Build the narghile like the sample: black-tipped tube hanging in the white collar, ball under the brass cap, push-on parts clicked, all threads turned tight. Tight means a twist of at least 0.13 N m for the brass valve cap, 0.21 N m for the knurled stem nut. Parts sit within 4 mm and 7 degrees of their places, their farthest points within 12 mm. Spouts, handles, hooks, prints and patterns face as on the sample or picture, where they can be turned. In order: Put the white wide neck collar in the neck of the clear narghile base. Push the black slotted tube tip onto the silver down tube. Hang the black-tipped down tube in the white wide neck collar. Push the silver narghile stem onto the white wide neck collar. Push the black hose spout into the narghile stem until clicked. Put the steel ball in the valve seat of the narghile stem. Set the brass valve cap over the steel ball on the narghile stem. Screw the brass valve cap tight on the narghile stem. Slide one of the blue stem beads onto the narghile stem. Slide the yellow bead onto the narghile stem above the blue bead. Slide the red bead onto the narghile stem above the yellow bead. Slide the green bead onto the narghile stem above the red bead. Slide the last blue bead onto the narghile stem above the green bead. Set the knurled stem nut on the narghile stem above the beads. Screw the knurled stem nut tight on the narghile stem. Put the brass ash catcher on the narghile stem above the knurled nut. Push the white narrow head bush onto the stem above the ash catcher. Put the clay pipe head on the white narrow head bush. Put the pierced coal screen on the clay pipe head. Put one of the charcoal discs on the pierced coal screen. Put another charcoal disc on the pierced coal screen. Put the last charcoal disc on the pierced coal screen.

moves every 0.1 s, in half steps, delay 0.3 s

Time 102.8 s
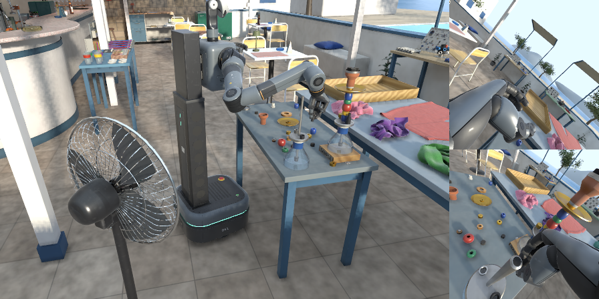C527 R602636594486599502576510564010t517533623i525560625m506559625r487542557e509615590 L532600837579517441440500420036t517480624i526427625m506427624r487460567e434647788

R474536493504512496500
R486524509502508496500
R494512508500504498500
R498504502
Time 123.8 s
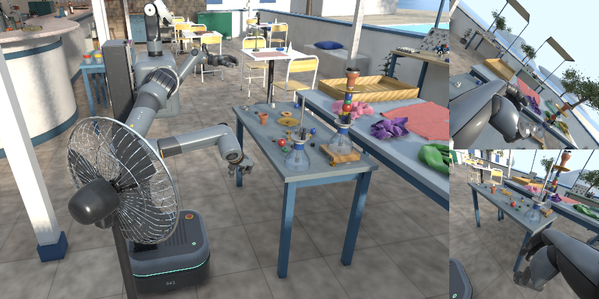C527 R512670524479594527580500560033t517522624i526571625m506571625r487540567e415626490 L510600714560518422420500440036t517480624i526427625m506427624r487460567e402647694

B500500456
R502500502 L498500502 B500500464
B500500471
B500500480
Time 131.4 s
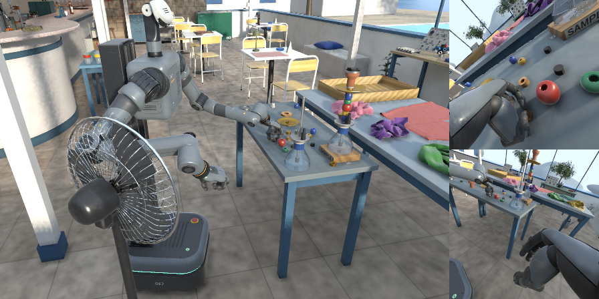C527 R488670500487594532594500535033t517522624i526571625m506571625r487540567e385626493 L569700664500600500413500451001t517466606i525440609m506456570r487459562e461647683

Lm500500497
Lm500500497r500499498
Lm500499498r500499499
Lm500499498r500499499
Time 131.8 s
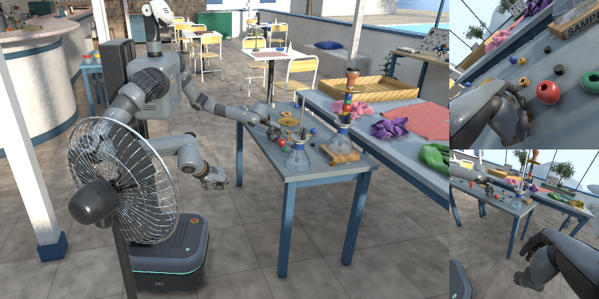C527 R488670500487594532594501535033t517522624i526571625m506571625r487540567e385626493 L569700664500600500413500451001t517466606i525440609m506456566r487459558e461647683

Lr500499499
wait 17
Lt500499500
hold
hold
hold
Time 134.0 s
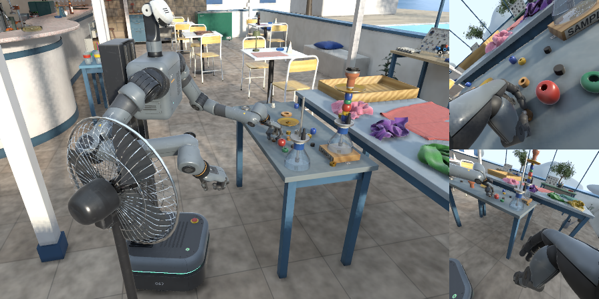C527 R488670500487594532594501535033t517522624i526571625m506571625r487540567e385626493 L569700664500600500413500451002t517466606i525440609m506455563r486457556e461647683

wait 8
Li499506496
hold
hold
L496496500
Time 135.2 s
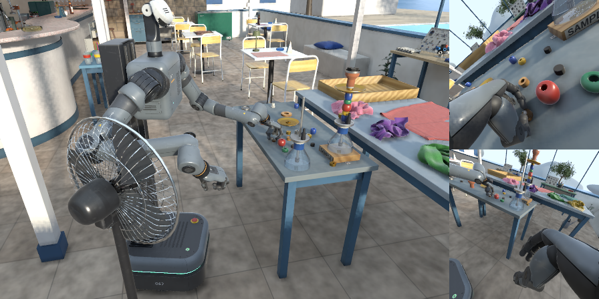C527 R488670500487594532594501535033t517522624i526571625m506571625r487540567e385626493 L569700664500600500413500451002t517466606i525440609m506455563r486457556e461647683

L496484500
L498474500t501497499i500505498
L500470500e505492512
L502470498t501496499
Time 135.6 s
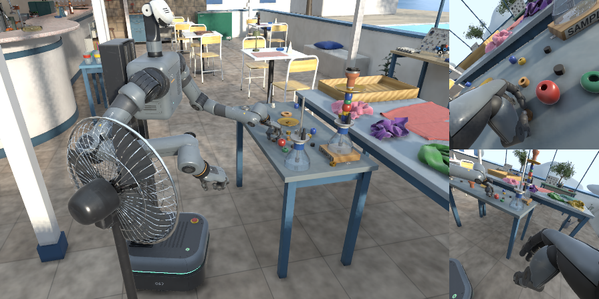C527 R488670500487594532594501535033t517522624i526571625m506571625r487540567e385626493 L569700664500600500413500451002t517466606i525441609m506455563r486457556e461647683

L502468496i500503500
L505460476496504500500i500503499
L512452447494508498500i500504499
L519446427494512496500t501496498i500505498
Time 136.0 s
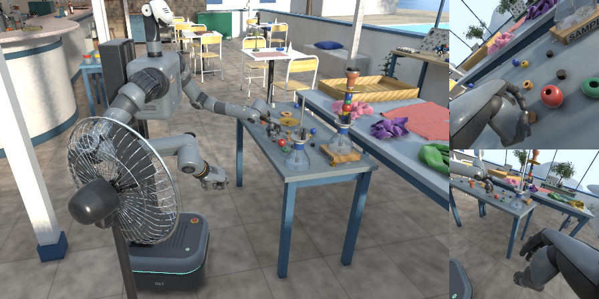C527 R488670500487594532594500535033t517522624i526571625m506571625r487540567e385626493 L569694664500600500413500451000t517466607i525444608m506455563r486457556e461646685

L522442415492512496500
L522438413490512496500
L522436415492512496500
L524434417492512496500e545484470
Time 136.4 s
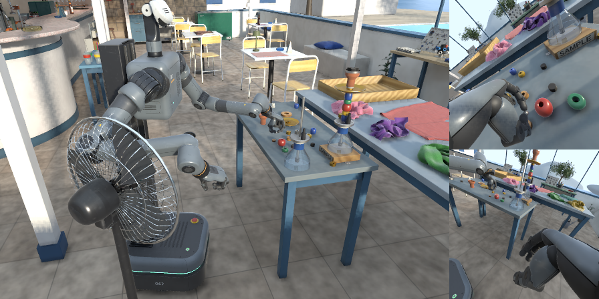C527 R488670500487594532594500535033t517522624i526571625m506571625r487540567e385626493 L571684654501600497410500456000t517466607i525444609m506455563r486457556e465645683

L524432417490512496500e547482470
L524434415490510496500e546482462
L524438415492510496500e546480458
L524446421492510498500
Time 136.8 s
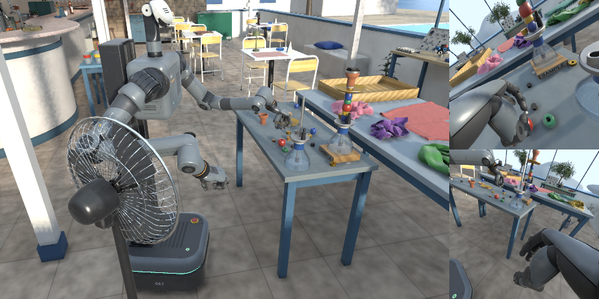C527 R488670500487594532594501535033t517522624i526571625m506571625r487540567e385626493 L575671637503600491407500463000t517466607i525444609m506455563r486457556e474643676

L523458429492508498500
L518476445494506496500
L512492461496504498500
L507500480
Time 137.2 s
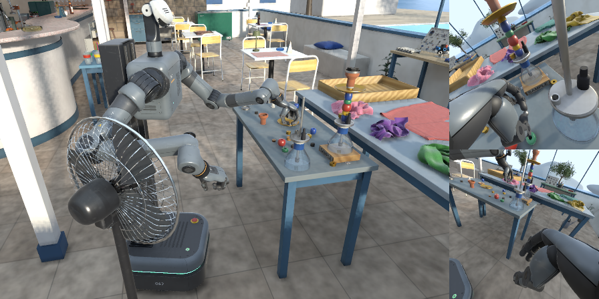C527 R488670500487594532594500535033t517522624i526571625m506571625r487540567e385626493 L581656616504598483404499472000t517466607i525444609m506455563r486457556e484639667

L502502494
hold
hold
hold
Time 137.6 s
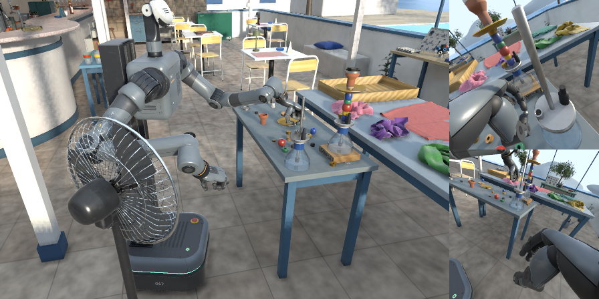C527 R488670500487594532594500535033t517522624i526571625m506571625r487540567e385626493 L584653607505598480403499475000t517466607i525444609m506455563r486457556e488637661

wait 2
L505502488
L509504476
L509508476
L507514484
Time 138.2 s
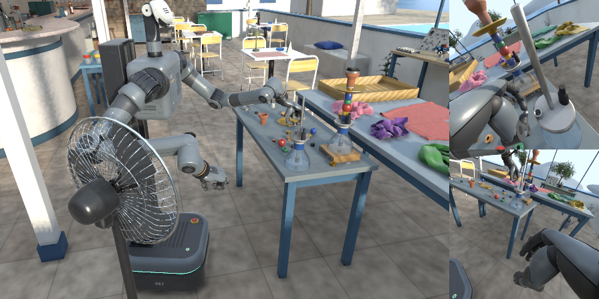C527 R488670500487594532594500535033t517522624i526571625m506571625r487540567e385626493 L584653607505598480403500475000t517466607i525444609m506455563r486457556e488637661

L504516492
L502512496t500497499i500504498
L500508500t500499500i500501500
Lt500501500i500499500
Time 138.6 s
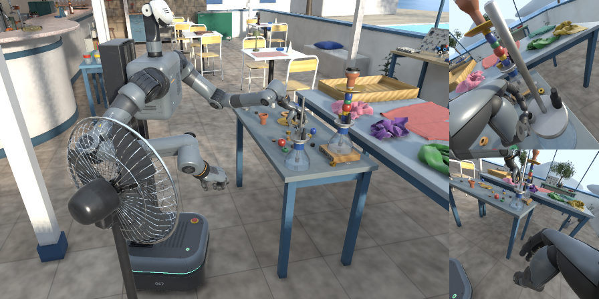C527 R488670500487594532594500535033t517522624i526571625m506571625r487540567e385626493 L586655602505598480403499475000t517466607i525444609m506455563r486457556e489636658

Lt500502500i500498500
Lt500503500i500497500
Lt500505500i500493500m500501504r500501504
Lt500503500m500502507r500501505
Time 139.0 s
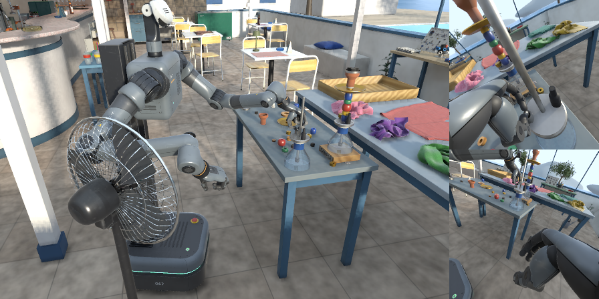C527 R488670500487594532594500535033t517522624i526571625m506571625r487540567e385626493 L586657602505598480403500475000t517466607i525444609m506455563r486457556e489636657

Lm500501508r500501505
Lm500501507r500501505
L500498500m500500505r500501505
L500486504r500501505
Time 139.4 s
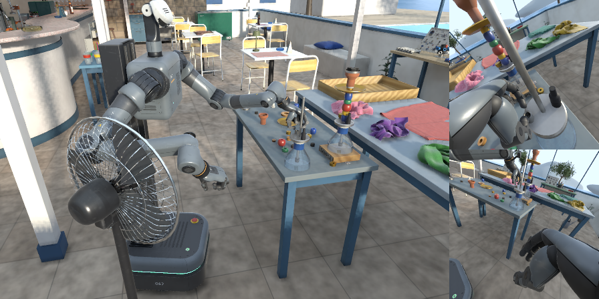C527 R488670500487594532594500535033t517522624i526571625m506571625r487540567e385626493 L586657602505598480403500475007t517470607i525438609m506456568r487458560e489636658

L498472510500498500500m500499502
L497468528500492500500
L498472548500484500500
L499496570498476500500
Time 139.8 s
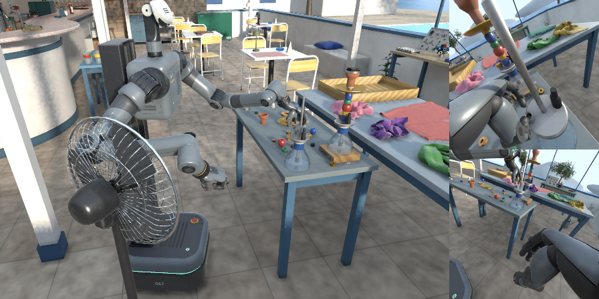C527 R488670500487594532594501535033t517522624i526571625m506571625r487540567e385626493 L586655603505598480403500475007t517471607i525437609m506457574r487459566e489636658

L500522584498472500500e480512535
L502534592500470500500
L504534592500470500500
L504534588500470498500
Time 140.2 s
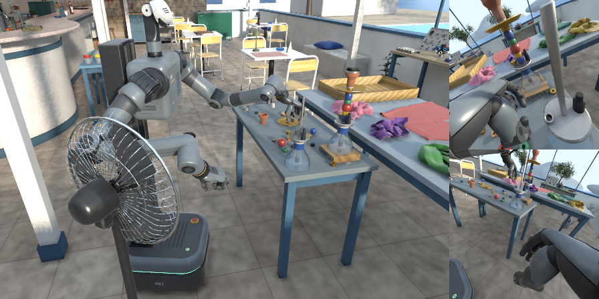C527 R488670500487594532594500535033t517522624i526571625m506571625r487540567e385626493 L586651612507598480407500464008t517471607i525437609m506456575r487460567e488636661

L504532584500472498500
L505528574500474498500
L505522562500478498500
L506516542500486498500
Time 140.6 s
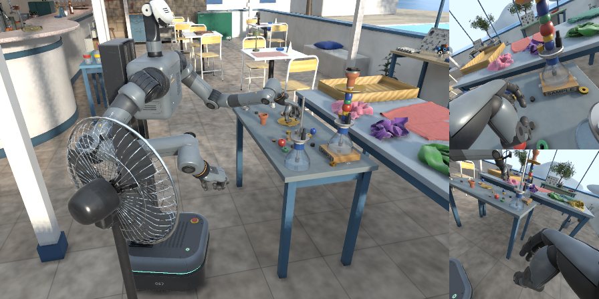C527 R488670500487594532594500535033t517522624i526571625m506571625r487540567e385626493 L587658632512597481417500444008t517470607i525437609m506456575r487460567e483639668

L503512526502492500500
L503506512
L500500502500498500500
hold
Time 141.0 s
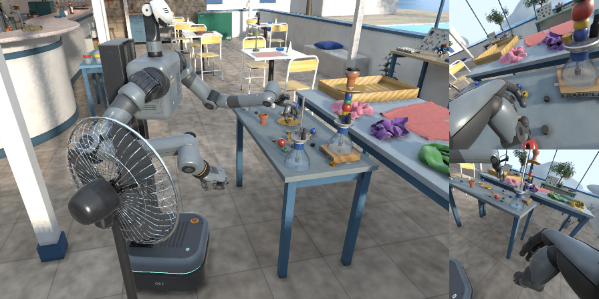C527 R488670500487594532594500535033t517522624i526571625m506571625r487540567e385626493 L588664646517597483428500431008t517470607i525437609m506456575r487460567e480641670

hold
L500500500
Lt500503504i500495506m500500504
Lt500514513i501482515m500496522
Lt500526516i503467516m500475542
Lt501533512i503466509m500451544
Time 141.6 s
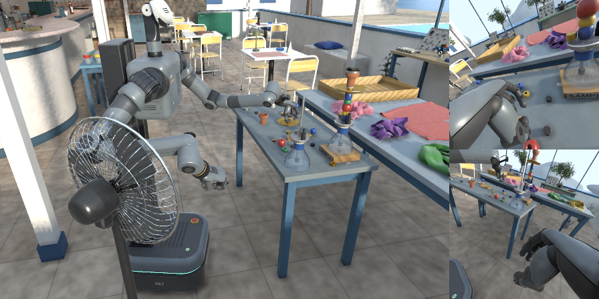C527 R488670500487594532594500535033t517522624i526571625m506571625r487540567e385626493 L588664647517597484429500430008t517470607i525437609m506456575r487460567e480641670

L500500500t501530503i502475500m500442528
Lm500458509
Lm500479500
Lt500503499
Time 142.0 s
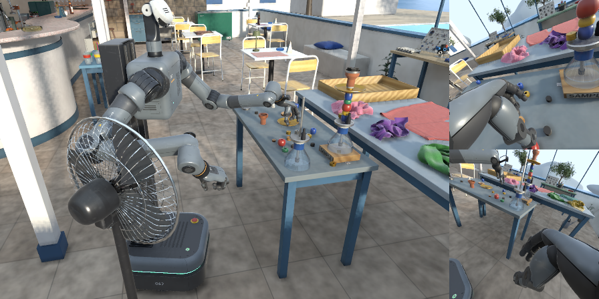C527 R488670500487594532594500535033t517522624i526571625m506571625r487540567e385626493 L588664647517597484429500430057t517494624i528406626m506436615r487460567e480641670

L500500502t499497501i500503501m500504500
L499506516t499491501i499508501m500511500
L500514536t500490501i499512500m500512500e489500523
L499528562t500489501i499510500m500512500e482502535
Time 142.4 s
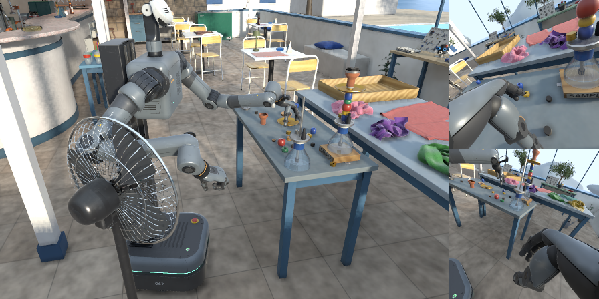C527 R488670500487594532594500535033t517522624i526571625m506571625r487540567e385626493 L589664647517597484429500430096t517512622i529395624m506394624r487460567e480641670

L498538582t500488500m500512500e474504537
L498546594498500498500t500488500i499506499m500512500e472502537
L502546598t500488500i499510500m500510500e476498535
L505546600t500495500i499510500m500505500e483496533
